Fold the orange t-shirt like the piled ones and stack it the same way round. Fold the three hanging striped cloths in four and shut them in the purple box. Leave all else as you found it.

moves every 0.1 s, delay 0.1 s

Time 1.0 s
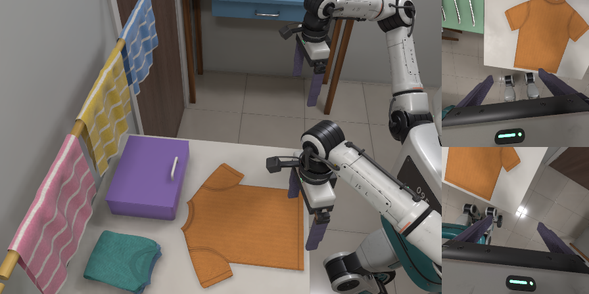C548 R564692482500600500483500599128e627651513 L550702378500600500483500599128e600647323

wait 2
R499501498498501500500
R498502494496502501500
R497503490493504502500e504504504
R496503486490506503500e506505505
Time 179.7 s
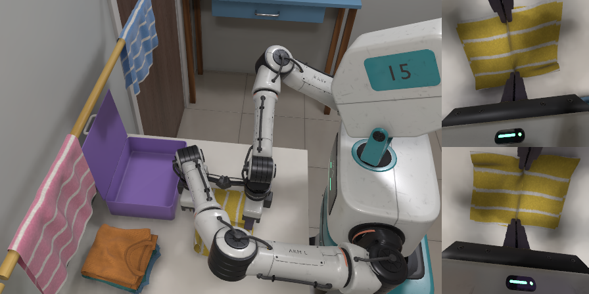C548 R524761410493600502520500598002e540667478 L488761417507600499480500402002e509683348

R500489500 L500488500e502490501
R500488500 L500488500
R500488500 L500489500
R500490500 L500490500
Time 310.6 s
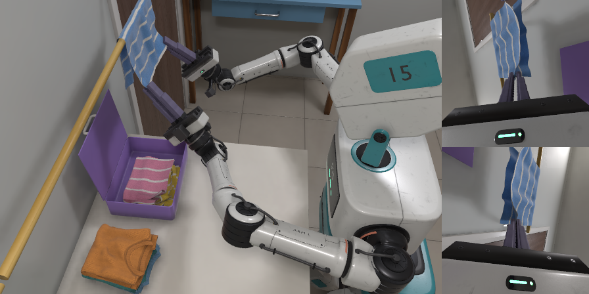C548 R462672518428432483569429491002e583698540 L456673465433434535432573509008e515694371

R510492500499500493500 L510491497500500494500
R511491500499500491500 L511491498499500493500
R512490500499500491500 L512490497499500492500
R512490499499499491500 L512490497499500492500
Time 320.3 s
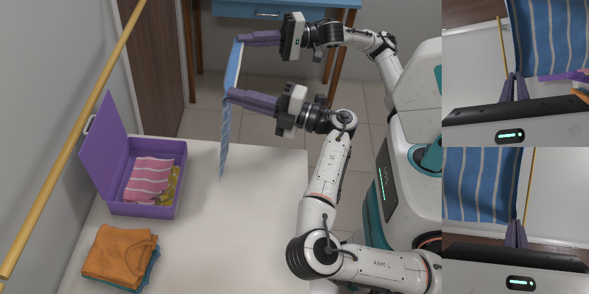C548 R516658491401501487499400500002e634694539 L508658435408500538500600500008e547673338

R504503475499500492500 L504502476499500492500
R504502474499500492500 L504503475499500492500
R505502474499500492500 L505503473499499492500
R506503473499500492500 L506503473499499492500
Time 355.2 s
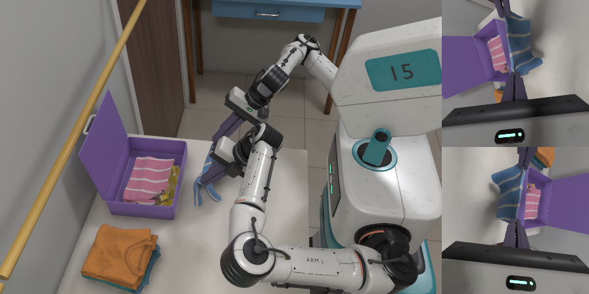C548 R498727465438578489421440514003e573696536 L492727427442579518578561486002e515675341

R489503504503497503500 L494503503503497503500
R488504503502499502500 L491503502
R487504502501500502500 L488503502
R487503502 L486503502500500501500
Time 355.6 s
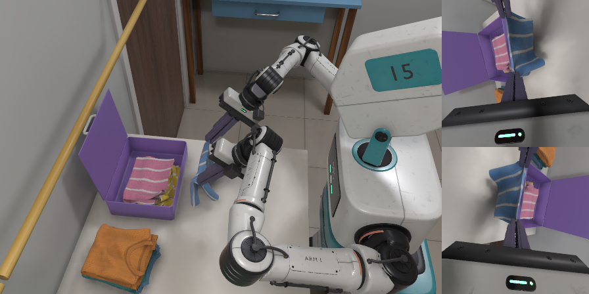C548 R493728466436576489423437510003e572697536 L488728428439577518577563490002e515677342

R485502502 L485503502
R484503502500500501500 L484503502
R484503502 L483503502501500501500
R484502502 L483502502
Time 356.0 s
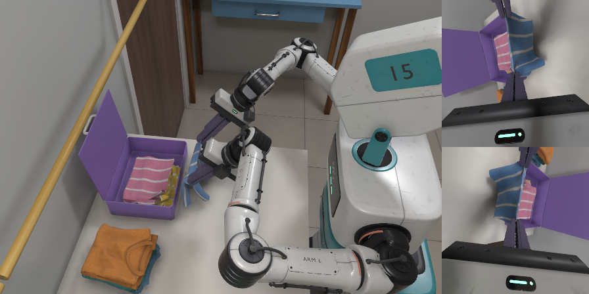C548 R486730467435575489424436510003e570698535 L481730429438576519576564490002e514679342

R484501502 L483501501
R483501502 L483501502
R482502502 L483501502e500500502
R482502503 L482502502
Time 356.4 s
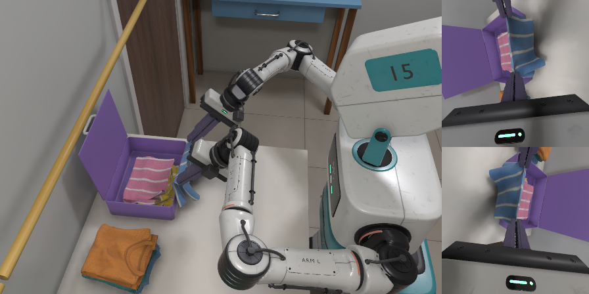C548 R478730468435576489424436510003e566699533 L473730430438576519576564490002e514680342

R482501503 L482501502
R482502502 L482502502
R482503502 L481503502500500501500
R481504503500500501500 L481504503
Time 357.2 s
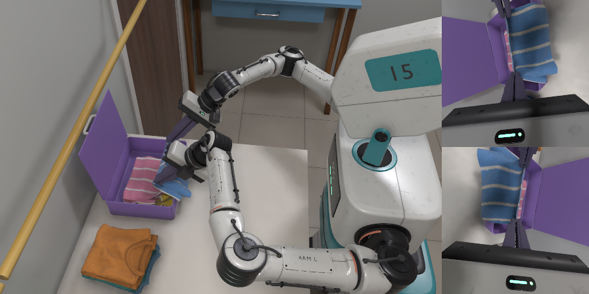C548 R462734470434575489425435510003e559701528 L456734432437575519575566490002e513684345

R484506502 L484505502
R485505502 L485506502
R485505503 L485505502500500499500
R486506502500500499500e493498494 L486506502e500501507
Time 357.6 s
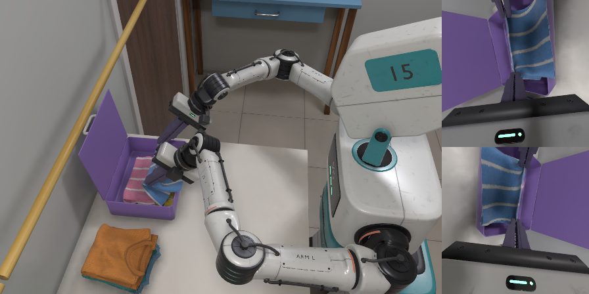C548 R454736471434575489425435510003e555703525 L449736433437576518575565490002e512687348

R488506502 L487506502
R493503501 L493503501
L498501500
hold
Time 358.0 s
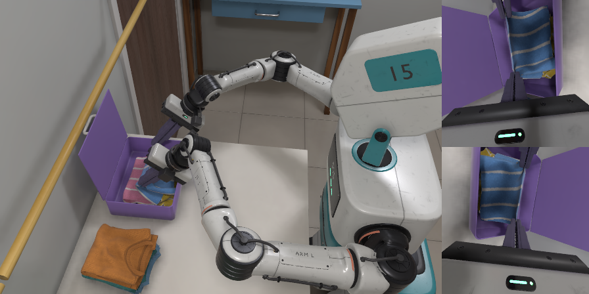C548 R451738471435575489424436510003e553702523 L446738433438576519576565490002e512687350

hold
hold
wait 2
R495503501500500499500 L496503500500499498500
R491506501500500498500 L491506501
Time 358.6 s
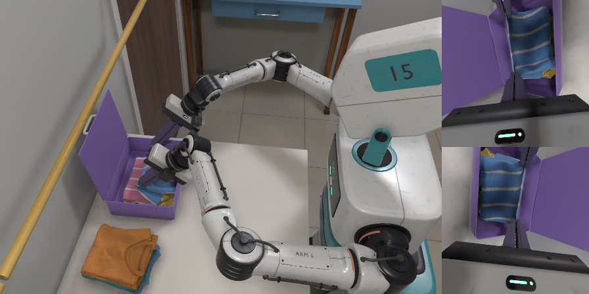C548 R450738472435576489424436510003e553702523 L445738433438577518576564490002e512687350

R490508501500500497500 L489508501500500498500
R491508501500500497500 L491507501500500498500
R492507501 L492507501500500498500
R492507501500500499500 L492507501500500498500
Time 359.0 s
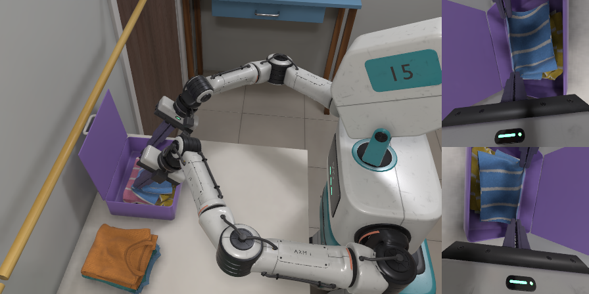C548 R446742472438578489421439510003e550703520 L441742434441579518579561490002e512690353

R493508502499500498500 L493507501
R494508501 L494507501500500499500
R495507501500500499500 L494507500500500499500
R495507501500501498500 L495507500500500498500
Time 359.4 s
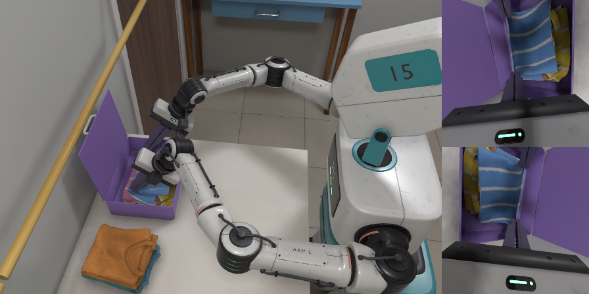C548 R443745473440579488420441510003e548704518 L438745434443580518580559490002e512692356

R495507500 L495507501
R496507501500500499513 L496507501499500499514
R498504501 L498504500
R499501500
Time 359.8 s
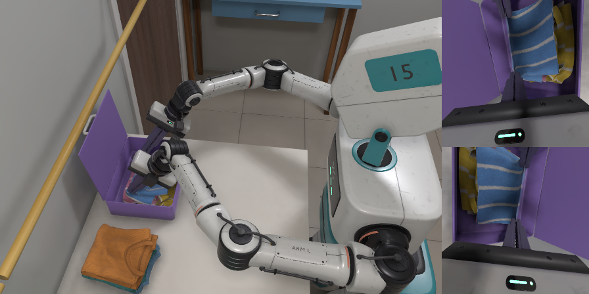C548 R442748473442581488419443511003e546705516 L437748434445582517581557489002e513693358

hold
hold
hold
hold
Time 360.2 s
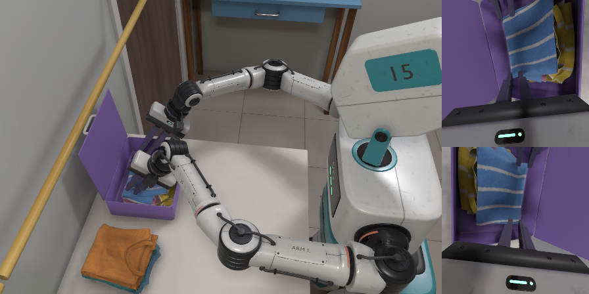C548 R442748473442580488419443511016e546705516 L437748434445581517581557489016e513693358

R499497500 L498498501
R497495500 L497495501
R495494501 L496494501
R494494501 L494494501
R494493500500500501500 L494493501501500501500
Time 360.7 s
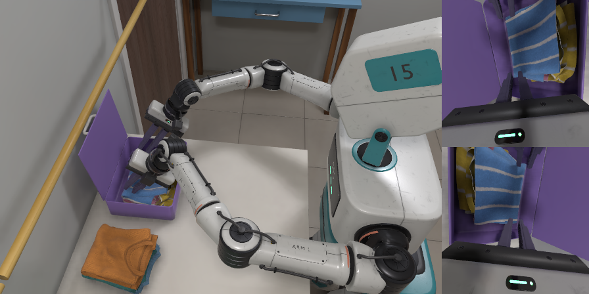C548 R440746473442580488419443511016e545704515 L435746435445582517581557489016e513693360

R496492501500500502500 L496491500501500502500
R500489500501500502500 L500488499500500502500
R505486499501500502500 L505486499500500502500
R511482499500500503500 L510483499500500503500
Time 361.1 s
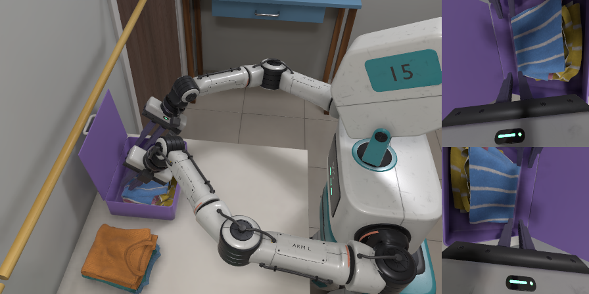C548 R439742473440579489420441510016e545702515 L434741435443580518580559489016e513691358

R515479499500500503500 L515480498500500503500e500485487
R520476498500500503500 L520476497501500503500
R522476496500500503500 L522476497501500503500
R514485498 L514485498500500502500
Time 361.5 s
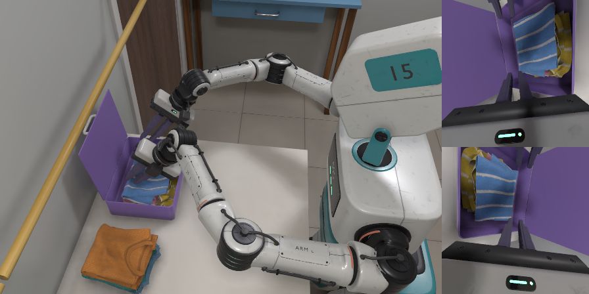C548 R448731472435575489424436510016e551700521 L443730433438576519576564490016e513684351

hold
hold
L500501500
hold
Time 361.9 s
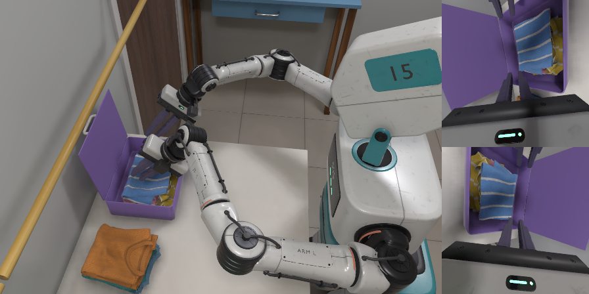C548 R449730472435575489424436510016e551699522 L444729433438576519576564490016e513683351

hold
hold
L501501500
hold
hold
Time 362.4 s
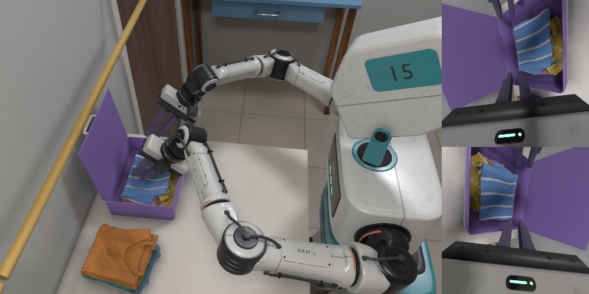C548 R449730472435576489424436510016e551699521 L444729433438576519576564490016e513684351

hold
R502491500502501503500e502494502 L508493497
R504481499503502507500e504491504 L515487494
R504476499503502508500 L518484491501500501500
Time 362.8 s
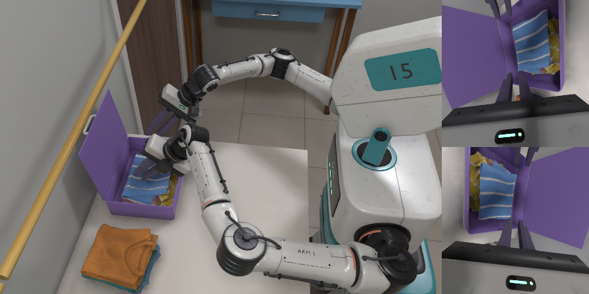C548 R450725472431572492427432510016e552697523 L447727432438576519576565490016e513681348

R502477500503502507484 L519487490
R501477500503502507500 L519488488501501501500
R500475500503502507500 L519489487
R497472501503502507500 L519491486500500499500
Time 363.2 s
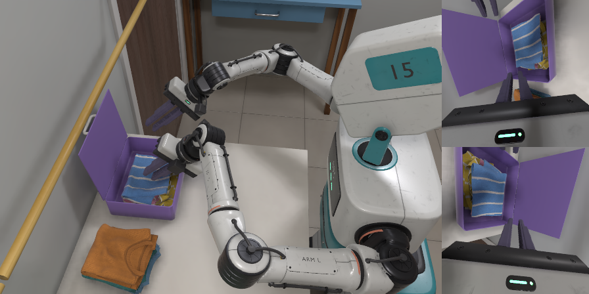C548 R450715471424564497436424509008e553695523 L456721427436574521574566490016e514678340

R493471501503503508500 L520492484
R489469501503503508500 L521492482500500498500
R486469501504503508500 L522492479
R483472502504504508500 L522493477500500498500e509492475
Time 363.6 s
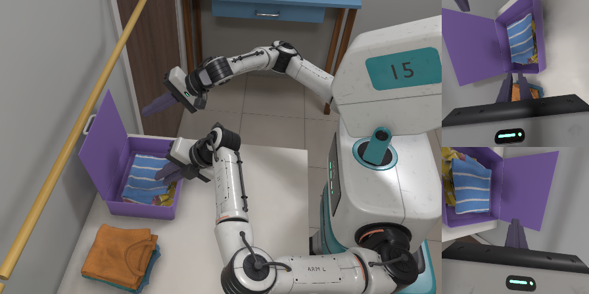C548 R446701472416555504445416507000e551691521 L466717419438576521576565491016e516676331

R481477502503503507500e492492490 L522494476
R479481503502502505500e493490490 L522494475500501498500
R477485503501502503500 L522494475
R475488503501501502500 L521496475
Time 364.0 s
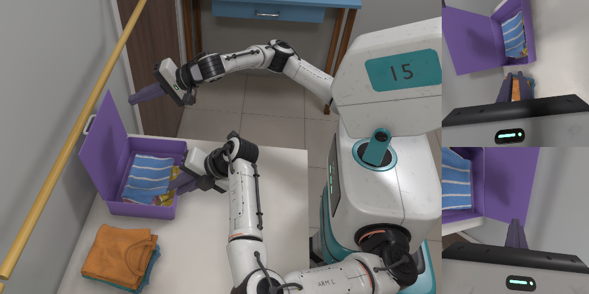C548 R437693473413548509452412506000e547687515 L476715407439577522577563490016e521674319

R473489504501501502500 L519496476500500498500
R473491504501502502500 L518498477
R473495503501502502500 L517499479
R474500503 L516500481499500498500
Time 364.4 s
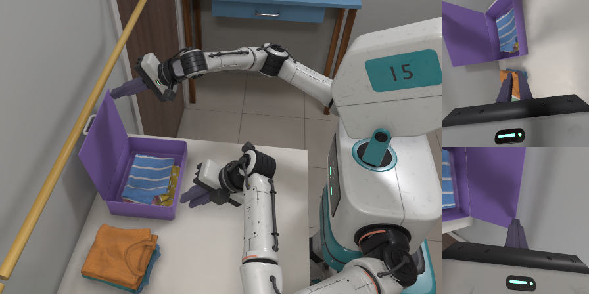C548 R424689475412546512454411506000e541685507 L484713397441577522577562490016e526675308

R475504503 L514500482499500497500
R478507503 L513500483
R484507502 L513500484500500498500
R494506501 L512500485
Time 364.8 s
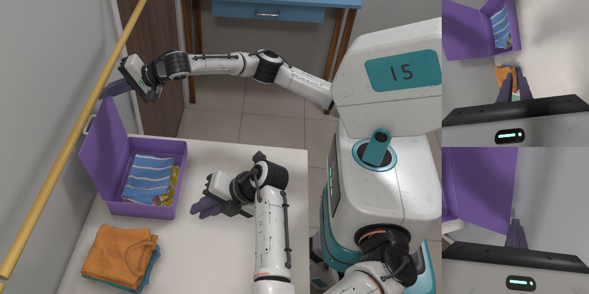C548 R415691476412546512454411506000e537686501 L490713389443579522579560490016e530676301

R503506499500500500500 L511500485499500498534
R508505500500500499500 L511500486499500498500
R510504499500500498500 L510500488500500498500
R512505499499500497500 L505500492
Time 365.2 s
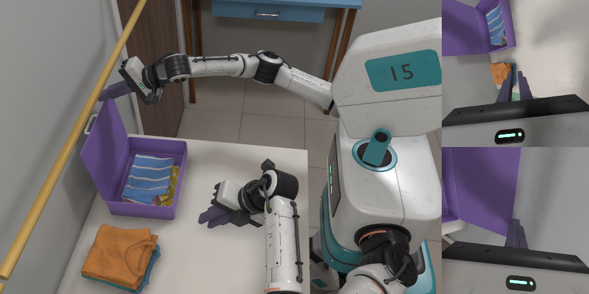C548 R418692476412547512454412506000e538687503 L495713383445581522581558489016e534677296

R514506498499500496500
R517507498499500495500
R519508498499500494500e505496508
R519509498499500494500e505496508
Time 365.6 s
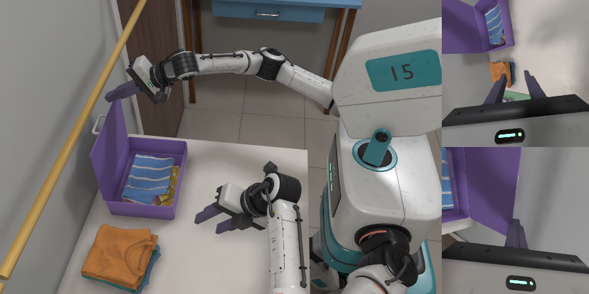C548 R425693475415551511449414507000e540686506 L495713382445581522581558489050e534677295

R520509497499500494500e506497508
R521510497499500493500
R521512497499500492500
R521512497499500493500
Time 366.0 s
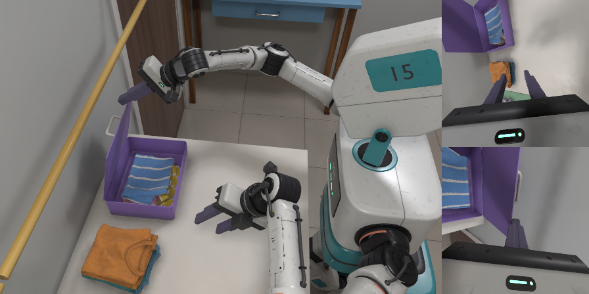C548 R434696474420559511441419508000e543685510 L495713382445581521581558489050e534678295

R523508497499500494500
R523509497499500494500
R520510497499500494500
R512507499 L500501500
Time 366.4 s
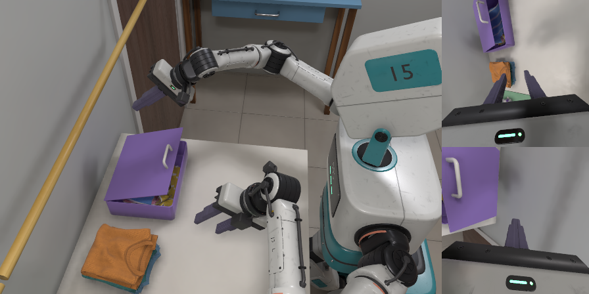C548 R444700472425566510435425509000e545685513 L495713383445581521581558489050e534677295

R504503500500500498500
hold
hold
R512512498499500496500
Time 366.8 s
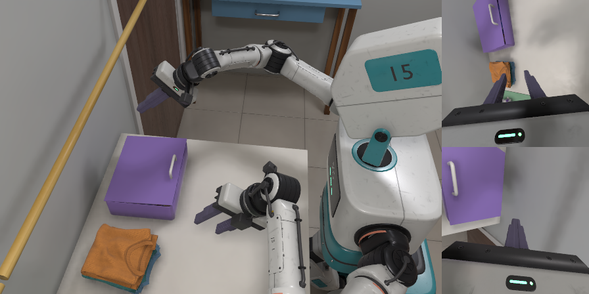C548 R445701472427567510433426509000e545685513 L495713383445581521581558489050e534678295

R525524497499500493500
R528528497499500491500
R526527497499500491500
R524526496499500491500
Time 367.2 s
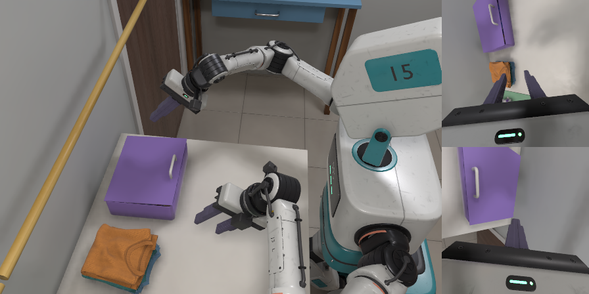C548 R456713471435576509425435510000e547689517 L495713383445581521581558489050e534678295

R521525498499500490500
R518524498498500490500e502503503
R516523498498500491500e501503502
R513522498499500491500e499503499
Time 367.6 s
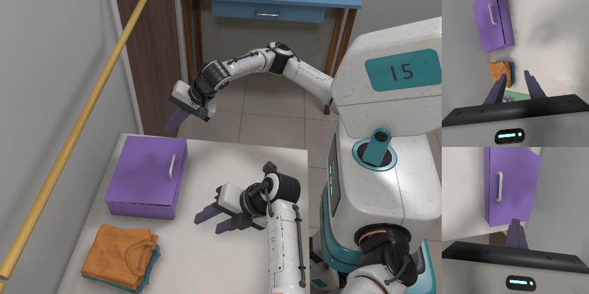C548 R466724470448585507416447511000e548691518 L495713383445581521581558489050e534677295

R509522499499500491500 Le501498501
R506521499
R505521499500500498500
R504520499
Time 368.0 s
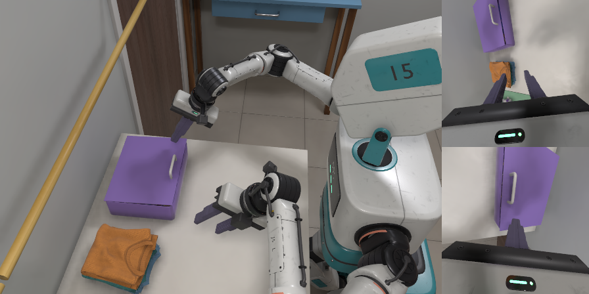C548 R468733469454588506412453512000e548693518 L495713383445581521581558489050e535677295

R502516500
R501512500
R500509500
R500507500
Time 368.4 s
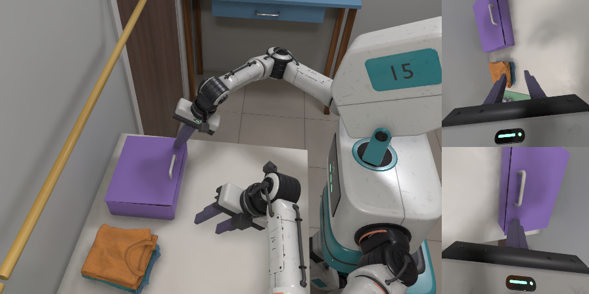C548 R469739469454588506412453512000e549696519 L495713383445581521581558489050e535677295

R500505500
R500506500
R500507500
R500508500
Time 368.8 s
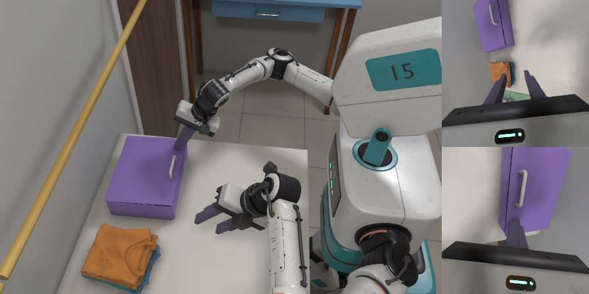C548 R469740469453588506413453512000e549697519 L495713382445581521581558489050e535677295

R500510500
R500510500
R500511500
hold
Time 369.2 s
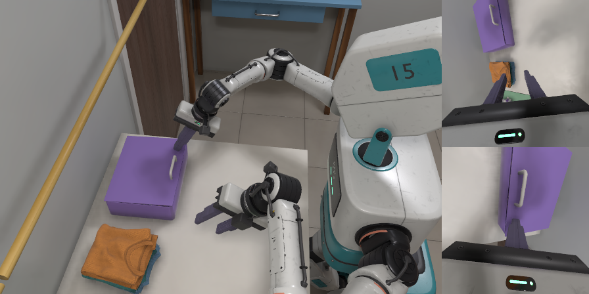C548 R469740469453588506413452512000e549697520 L495713382445581522581558489050e535677295

hold
hold
R499507500
hold
R499508500
R499509500
hold
R499509500
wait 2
R499502500
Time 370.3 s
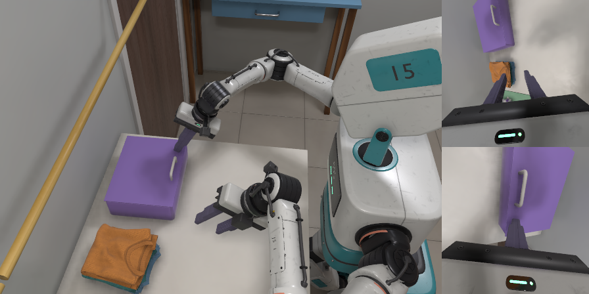C548 R469741469453588506413452512000e549698520 L495713382445581521581558489050e535677295

R500494500
R501486500
R503478499
R508474498
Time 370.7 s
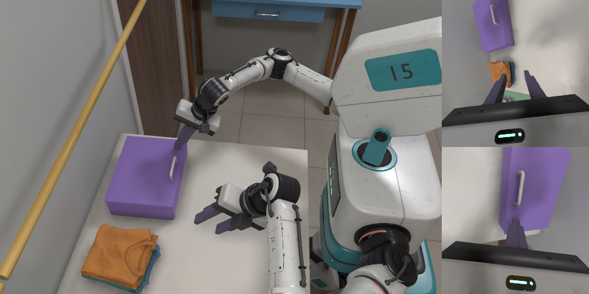C548 R469736469454588506412453512000e549695519 L495713383445581521581558489050e535677295

R514472498500500500540
R519472497500500500540
R523474496500500500540
R524479495500500501540
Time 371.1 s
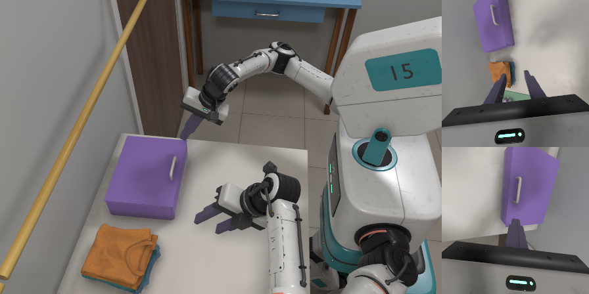C548 R478724468453588506413453512001e551690520 L495713383445581521581558489050e535677295

R522483495500500502540
R522487495501500503527
R522488495501500503500
R523488493500500502500
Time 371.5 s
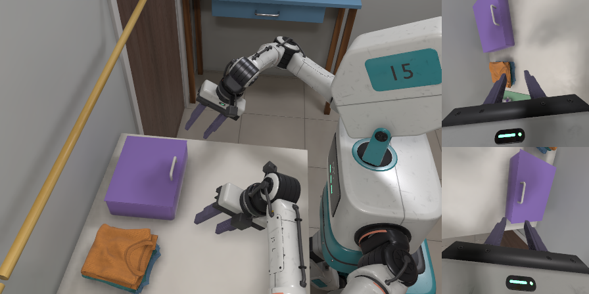C548 R488717465449586507415449511050e554688523 L495713383445581521581558489050e535677295

R523490493500500502500e506491503
R523492493500500503500e506490502
R524493492500500503500e507488503
R525495491500500503500e508485502
